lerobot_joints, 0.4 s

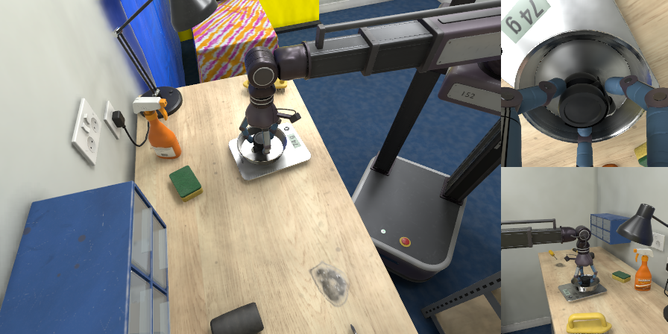R joints 49 112 112 1 -88 -34, 494 -504 62, 3 -1 -100, 96 -26 3, 51, tips 0 -32 146, 29 17 146, -30 18 146. Torso joints 688. Camera 958 -187 693, -47 -38 -80, -54 84 -8
{"j1.pos": 48.9, "j2.pos": 112.3, "j3.pos": 112.3, "j4.pos": 0.7, "j5.pos": -88.3, "j6.pos": -33.6, "grip.pos": 36, "thumb_x.pos": 0.0, "thumb_y.pos": -31.5, "thumb_z.pos": 145.5, "index_x.pos": 29.1, "index_y.pos": 17.3, "index_z.pos": 146.0, "middle_x.pos": -29.9, "middle_y.pos": 17.7, "middle_z.pos": 146.2, "t1.pos": 688.0}

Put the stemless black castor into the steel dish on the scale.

{"j1.pos": 48.9, "j2.pos": 112.4, "j3.pos": 112.4, "j4.pos": 0.7, "j5.pos": -88.3, "j6.pos": -33.6, "grip.pos": 46, "thumb_x.pos": 0.0, "thumb_y.pos": -40.6, "thumb_z.pos": 146.6, "index_x.pos": 34.5, "index_y.pos": 20.4, "index_z.pos": 146.0, "middle_x.pos": -35.3, "middle_y.pos": 20.9, "middle_z.pos": 146.1, "t1.pos": 687.7}
